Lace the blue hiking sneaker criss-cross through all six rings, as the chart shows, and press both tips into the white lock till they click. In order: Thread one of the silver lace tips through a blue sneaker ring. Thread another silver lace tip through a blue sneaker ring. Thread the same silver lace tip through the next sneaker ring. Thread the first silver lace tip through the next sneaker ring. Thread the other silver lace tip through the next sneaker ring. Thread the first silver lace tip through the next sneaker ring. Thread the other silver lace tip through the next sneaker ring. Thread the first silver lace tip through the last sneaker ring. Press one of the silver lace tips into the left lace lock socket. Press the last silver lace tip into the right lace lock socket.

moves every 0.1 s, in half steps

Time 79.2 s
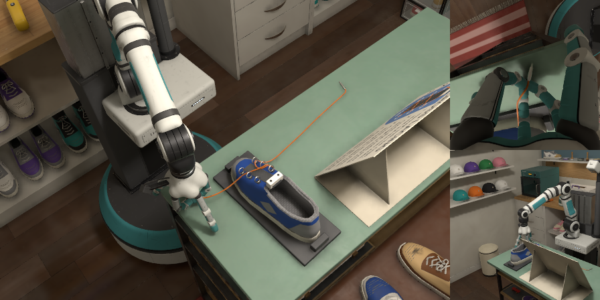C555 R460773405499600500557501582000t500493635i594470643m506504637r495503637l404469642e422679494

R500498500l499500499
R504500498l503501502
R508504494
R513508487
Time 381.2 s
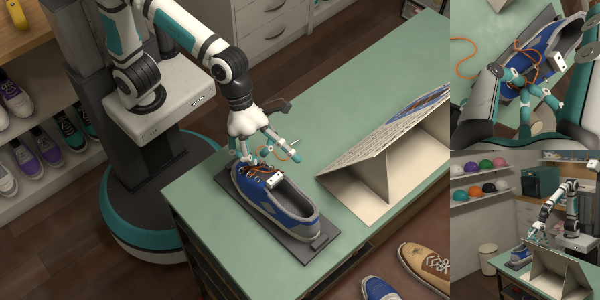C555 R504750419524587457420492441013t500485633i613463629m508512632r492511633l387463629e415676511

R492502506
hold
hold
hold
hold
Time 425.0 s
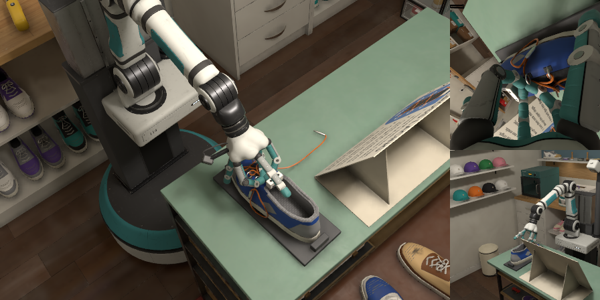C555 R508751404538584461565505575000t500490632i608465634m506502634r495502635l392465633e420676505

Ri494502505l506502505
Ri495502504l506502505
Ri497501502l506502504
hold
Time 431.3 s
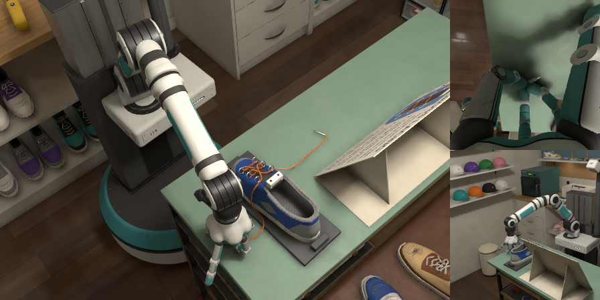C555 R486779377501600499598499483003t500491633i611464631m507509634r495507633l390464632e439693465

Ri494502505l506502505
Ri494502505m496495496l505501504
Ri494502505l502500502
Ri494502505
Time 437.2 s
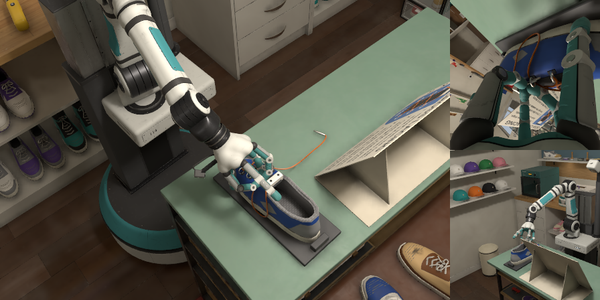C555 R506750402560573469561483578003t500492633i602467638m506509634r493507633l402468640e418676506

Rm498496497
Rr503498498
hold
Rl499499499
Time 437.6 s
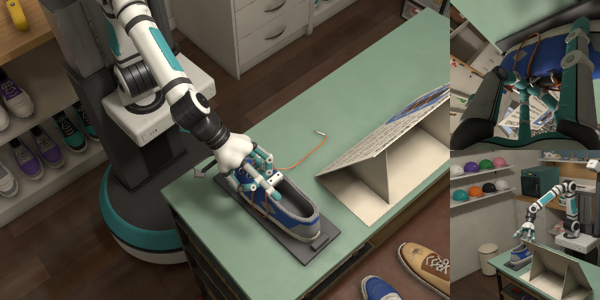C555 R506750402560573469561483578003t500492633i602467639m506509634r493507633l400468639e418676506

hold
R496498500502506498500
R494498500502510496500
hold
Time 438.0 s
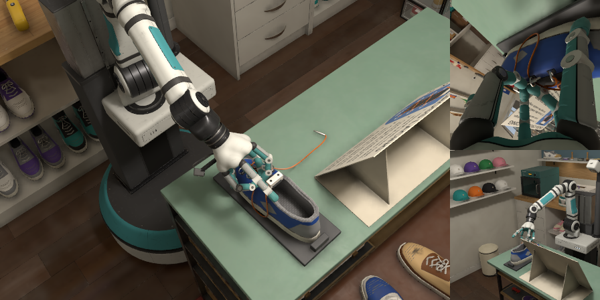C555 R506749402560573467564481575003t500492633i602467639m506509634r493507633l399467638e417676506

Rt500502498i505498496
Rt500500499i506498495m499498498r501500499l496499498
Rt500496499i505498496m501500498r499503499l491498494
Rt500494500i510497491m502502499r498504499l490497492
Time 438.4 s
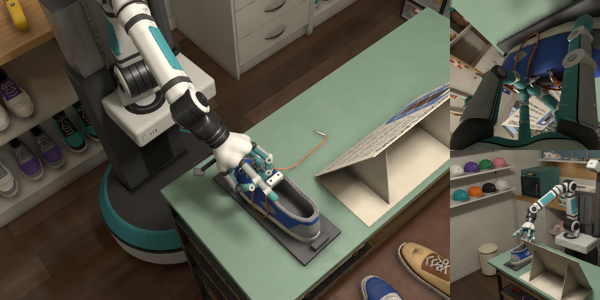C555 R506749402560573467564481575006t500490632i604466637m506510633r493508633l392465634e417676507

Rt500494500i509497492l493498494
Rm503502499
Rt500499500i504499496m503501500r500502500l497499497
Ri504499496
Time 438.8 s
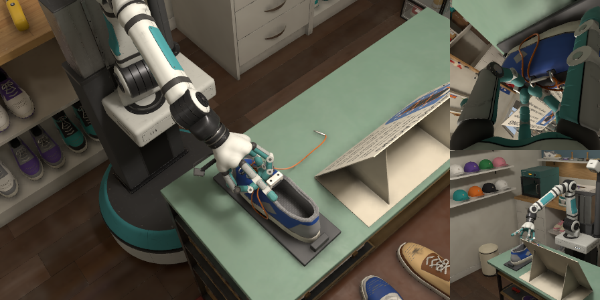C555 R506750402560573467564481575012t500486632i610464632m507512632r491511632l388464630e417676507

hold
Ri502499498
Ri502499498
Rm503500501
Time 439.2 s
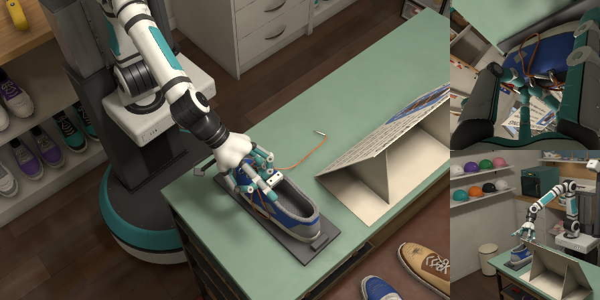C555 R506749402560573467564481575013t500486632i610465632m508512632r492512632l389464631e417676507

Ri504499496
hold
hold
Rm503499501
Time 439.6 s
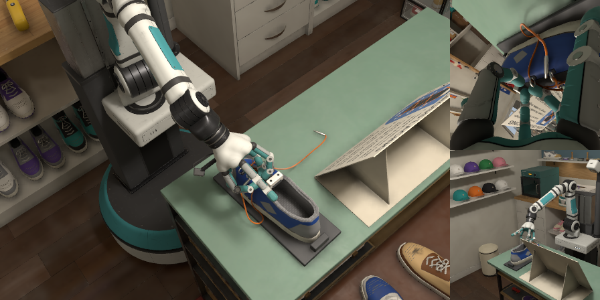C555 R506749402560573467564481575013t500486632i610465632m508512632r492512632l389464631e417676507

hold
hold
hold
hold
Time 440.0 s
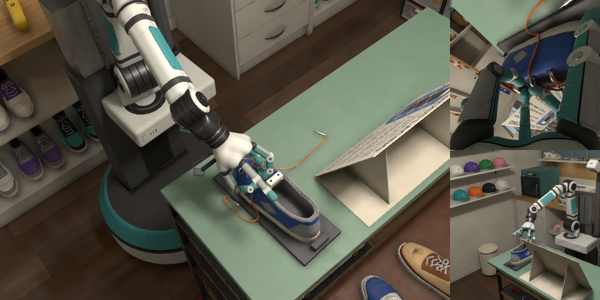C555 R506749402560573467564481575013t500486632i610465632m508512633r492512632l389464631e417676507

hold
Rm502498500
hold
hold
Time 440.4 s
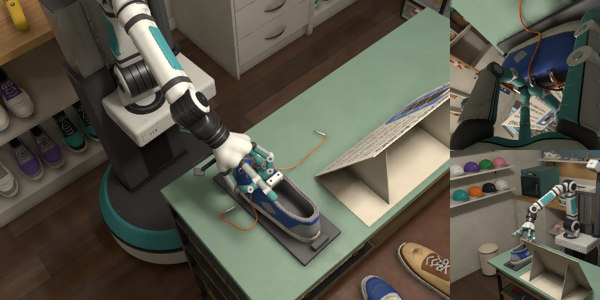C555 R506749402560573467564481575013t500486632i610465631m508512632r492512632l389464631e417676507

hold
hold
hold
Rm503499501
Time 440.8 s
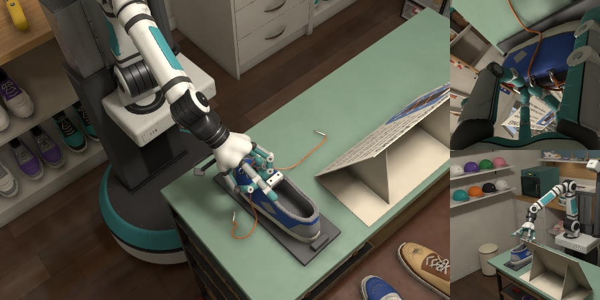C555 R506749402560573467564481575012t500486632i610465631m508511632r492512632l389464631e417676507

hold
hold
hold
Rm503499500
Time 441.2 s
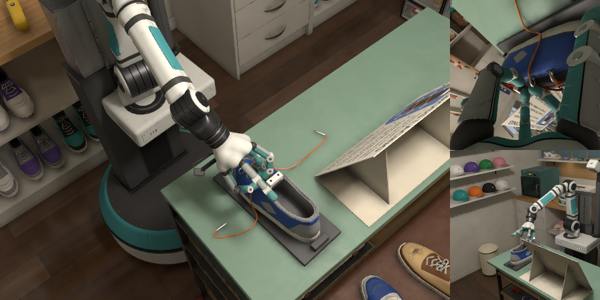C555 R506749402560573467564481575013t500486632i611465631m508512633r492512632l389464631e417676507

hold
hold
hold
hold
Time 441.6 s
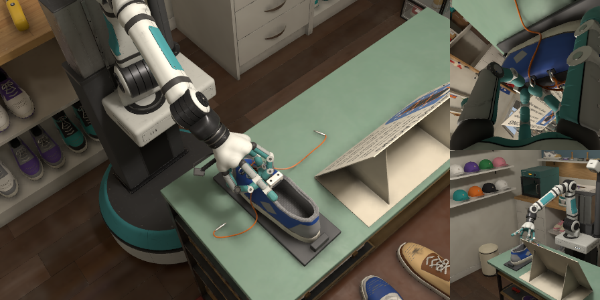C555 R506749402560573467564481575013t500486632i611465631m508512633r492512632l389464631e417676507

R494492502m504498500
R490482503502500500500
R474476491506502508500
R453476476511502517500m501499500
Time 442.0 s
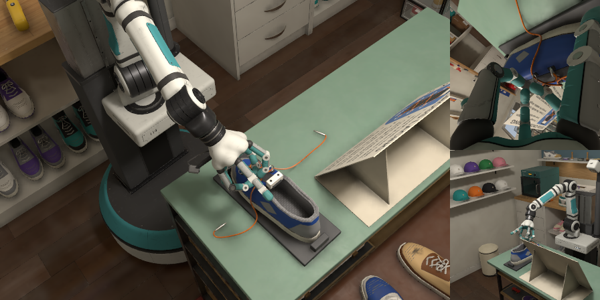C555 R503747402558575468565481574013t500486632i611465631m512510633r492512632l389464631e417676507

R436486457517502527500m498501500
R425502444522502533500m497501500
R433526441524504537500m497501500
R445550449522504541500
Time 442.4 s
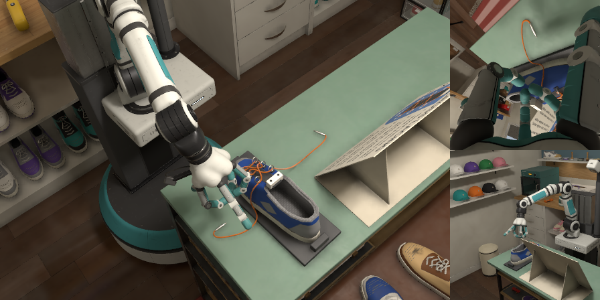C555 R486749390535592482571487569013t500486632i611465631m509511633r492512632l389464631e422677495

R466574460518504541500
R480586471516504537500
R491574482512504529500
R493548490507502520500
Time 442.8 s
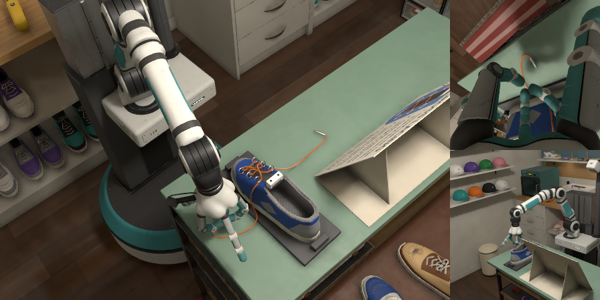C555 R482766384510599492575498566013t500486632i611465631m508511633r492512632l389464631e430683480

R496522496
R498506500500500502500
hold
hold
hold
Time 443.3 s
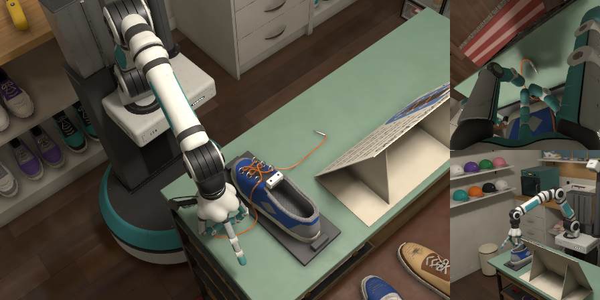C555 R481768384508599493575499566013t500486632i611465631m509511633r492512632l389464631e431684477

R498502498500486502500
R498508496500470506500
R498514494502450508500
R498520494504432508500
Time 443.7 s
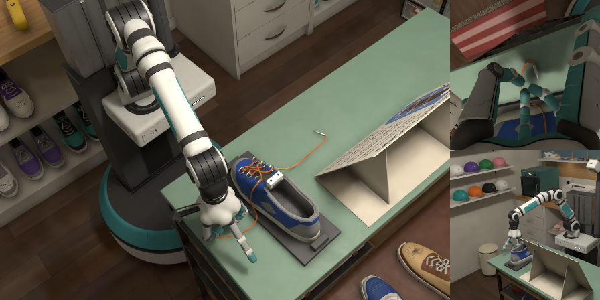C555 R481771383505600496552501585013t500486632i611465631m508511633r492512632l389464631e433686475

R496524492504428508500
R496522492504434508500
R496520496504452506500
R498520498502472504500
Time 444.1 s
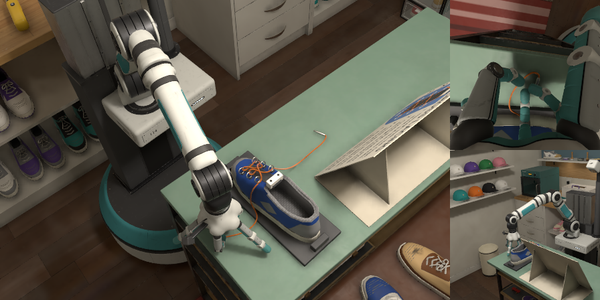C555 R481776381501600501511499599013t500486632i611465631m508511633r492512632l389464631e435689470

R498520500500486502500
R498518500
R498512500
R498506500
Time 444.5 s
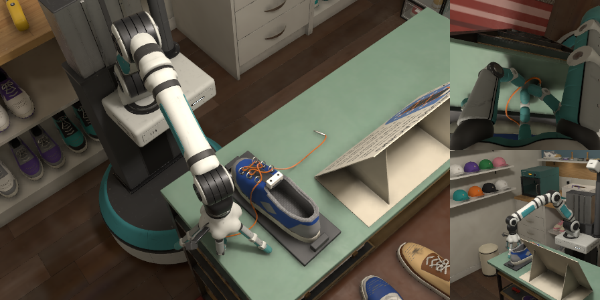C555 R481779381500600501507499600012t500486632i611465631m507510631r492512632l389464631e436690469

Rm501501501
Rt500502500i502499498m500500501r501499500
R498504502t500505500m498498501r503496500
Rm498498502
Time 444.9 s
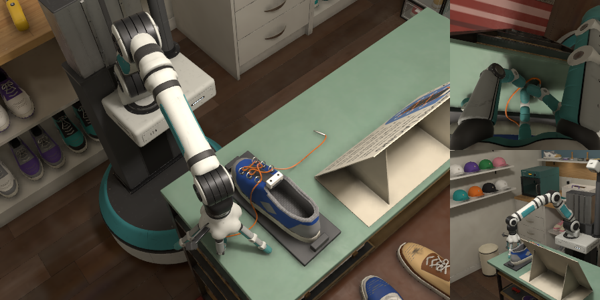C555 R480779381500600501507499600007t500489633i611464631m506508631r493510633l389464631e436690468

Rt500505500m499498502r503496500
Rt500505500m498498502r504496500
Rt500505500m498497502r504495500
Rt500505500m497497503r505495501
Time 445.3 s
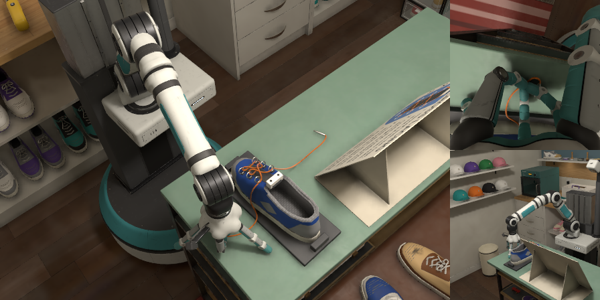C555 R481779381500600501507499600000t500494634i611464631m505505633r493506635l389464631e436690469

Rt500506500m496496502r506494500
Rt500501498m495496500
Rt500503497m497499499r504498498
Rt500506495i501500499m496497497r506496496l500500499
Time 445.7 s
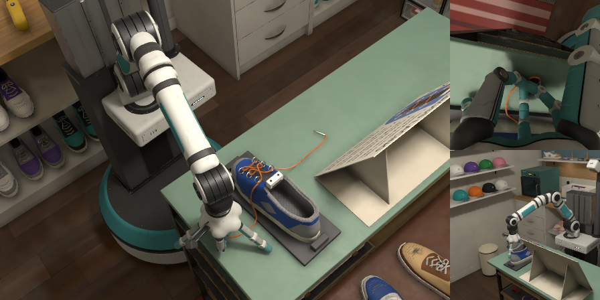C555 R481779382500600500507500600000t500493635i611464631m505503635r494505636l389464631e436690469

R498508498t500509494i497501502m494496496r507495495l503501502
R500502496500502500500t500511492i495501504m493494494r508492493l505501504
R502496494500504500500t500511490i494502505m492493493r509491492l505502504
R511492487500514498500t500511490i496501503m492492493l504501503
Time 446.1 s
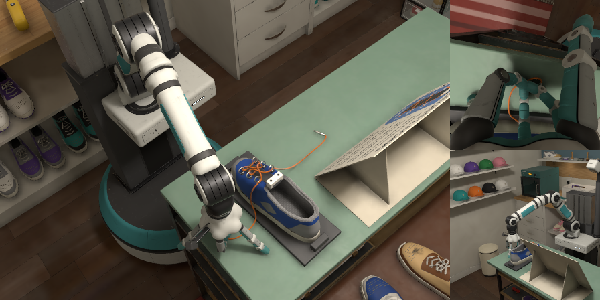C555 R481778380500600501510499599000t500494635i603467638m506503635r494504636l398467638e436690468

R519488481500526498500i497501502l502501502
R527488475500538500500l501500501
R531494470500546500500
R532498468500548500500i502499499
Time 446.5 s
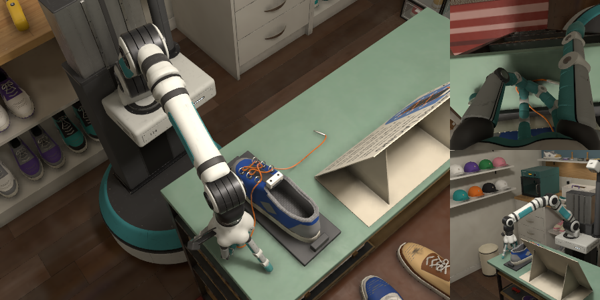C555 R488777374500600501539499592000t500494635i597468642m506503635r495504637l400468640e440695463

R531498470500544500500
R523498479500534500500
R513498487500522500500
R506498494498510498500t500506493i504499497m494497494r505496493l496499497
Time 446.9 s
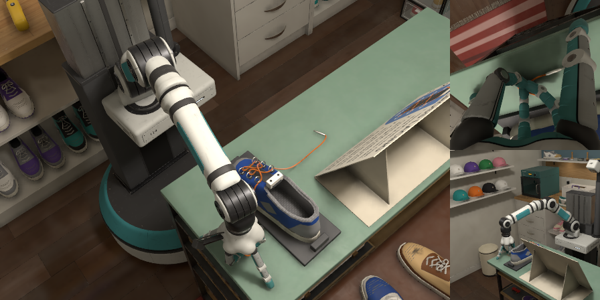C555 R492777370500600501559499581000t500494635i600467640m506503635r495504637l401468640e444700458

Rt500497496i509497493m499504496r500504497l493498494
R498496502500500500500t500491498i510497492m503509498r497508497l488496490
Rt500491499i510497491m503508499r497508498l488496490
Ri505498495m502506500
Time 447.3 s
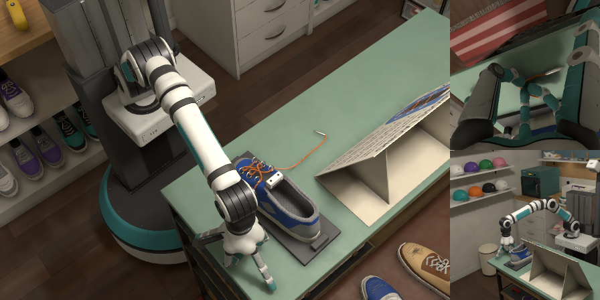C555 R493777370500600500560499580010t500487633i609464632m508509633r492510633l393465634e444700458

Rt500498500i504499496r499502499l494498494
Rl498499498
Rl498499498
hold
Rl499500498
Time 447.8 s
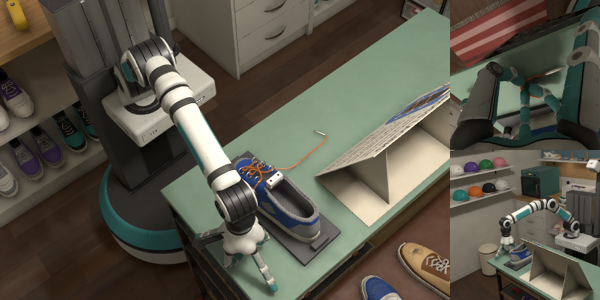C555 R493777370500600500560499580014t500485633i610464632m509512633r491512632l387463629e444700458

hold
hold
R498490502500502500500
R496480508498510498500t500498500m501502500r499501500
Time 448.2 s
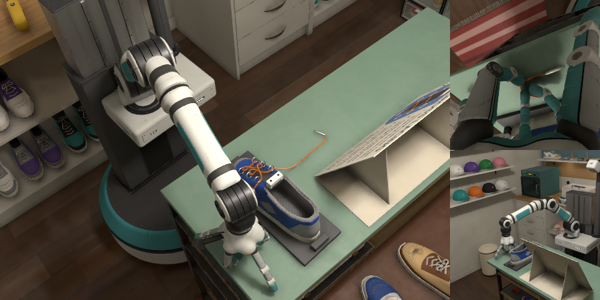C555 R493776370500600501560499580014t500485633i610464632m509512633r491512632l388464629e444700458

R491468524496530494500
R486460539494548492500r499501500
R486466537496546494500
R489480527498536494500r499501500
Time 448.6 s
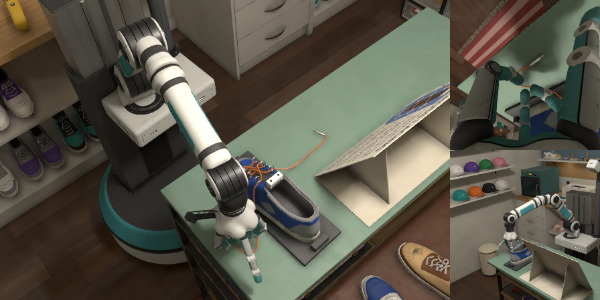C555 R491769376504600496580499560018t500483633i610464632m510514633r491513632l388464629e439692467

R495494514498520496500
hold
hold
hold
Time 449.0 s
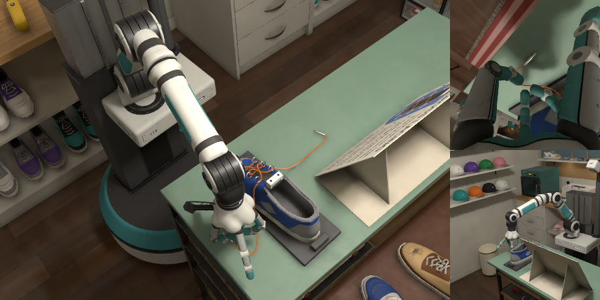C555 R490768378506600494585498552018t500483633i610464632m510514633r490514632l388464629e438690469

hold
R492508500502490502500t500501500i503499497m500499500
R486520501504480506500t500503498i501499499m499498499r501498499l500500501
R482534501506472508500t500502500i503499497m499499500r501499500l499500500
